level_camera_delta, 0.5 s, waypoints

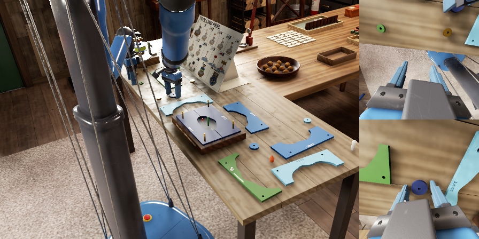R -98 816 1501, 0 100 0, 72 0 -69, 56. L -288 727 1507, 0 100 0, 37 0 -93, 59. Base. Camera 830, -4 54 84, 100 8 0

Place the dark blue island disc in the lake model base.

R500500500500500500446 L499499501 B500500501
